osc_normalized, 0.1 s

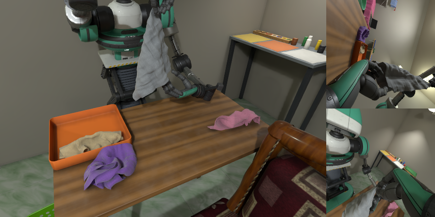R 499 -27 450, -27 8 -96, -45 87 20, 0, tips 13 40 125, 22 51 126, 3 51 126, -12 47 122, -27 49 109. L 500 32 194, -43 -55 71, -45 82 36, 36, tips 15 -21 124, 21 -72 125, 4 -72 125, -13 -72 122, -28 -75 109. Base. Camera 1140 -333 541, -73 38 -56, 46 89 1

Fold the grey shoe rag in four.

[0.000, 0.000, 0.000, 0.000, 0.000, 0.000, 1.00, 0.000, 0.000, 0.000, 0.000, 0.000, 0.000, 0.000, 0.000, 0.000, 0.000, 0.000, 0.000, 0.000, 0.000, 0.000, -0.025, -0.004, 0.006, -0.008, 0.082, -0.017, 0.26, 0.000, 0.000, 0.000, 0.000, 0.000, 0.000, 0.000, 0.000, 0.000, 0.000, 0.000, 0.000, 0.000, 0.000, 0.000, 0.000, 0.000, 0.000]
